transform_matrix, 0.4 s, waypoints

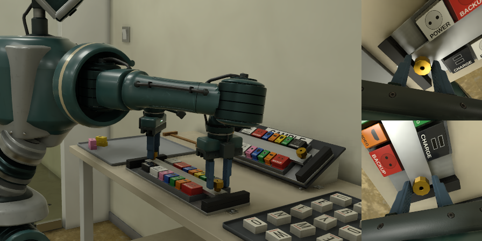R 350 -308 58, 0 0 -100, 96 -29 0, 37. L 407 13 57, 0 1 -100, -87 -50 0, 37. Base. Camera -486 -1017 435, 69 70 -19, 72 -70 3
right matrix: 0.288 0.958 0.004 0.350 0.958 -0.288 -0.001 -0.308 0.000 0.005 -1.000 0.058; gripper: 0.037
left matrix: 0.496 -0.869 -0.004 0.407 -0.869 -0.496 0.010 0.013 -0.010 -0.002 -1.000 0.057; gripper: 0.037
base: 0.000 0.000 0.000

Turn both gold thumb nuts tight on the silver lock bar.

right matrix: -0.582 0.813 0.009 0.351 0.813 0.582 0.005 -0.308 -0.001 0.010 -1.000 0.058
left matrix: 0.990 -0.141 -0.004 0.406 -0.141 -0.990 0.007 0.013 -0.004 -0.007 -1.000 0.057
